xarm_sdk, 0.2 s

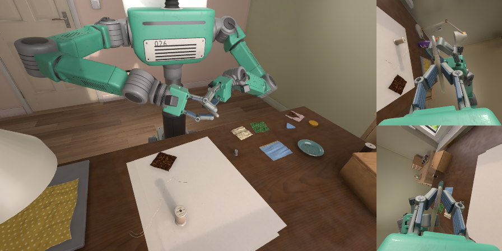R 608 -3 249, 36 88 -30, 12 -36 -93, 11. L 551 3 246, 65 -76 -6, 0 -8 100, 9. Base. Camera 1006 -186 527, -77 22 -60, 26 96 2
right.set_servo_cartesian([608.2, -3.2, 249.0, -107.8, -13.6, -17.8])
right.set_gripper_position(77)
left.set_servo_cartesian([550.7, 2.8, 246.4, 93.7, -2.8, 40.2])
left.set_gripper_position(67)
base.move(0.0, 0.0, 0.0)

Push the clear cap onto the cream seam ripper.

right.set_servo_cartesian([607.3, -2.4, 249.2, -116.8, -18.3, -15.8])
right.set_gripper_position(41)
left.set_servo_cartesian([549.7, 2.5, 247.8, 98.6, -5.7, 39.8])
left.set_gripper_position(38)
base.move(0.1, -0.1, 0.0)
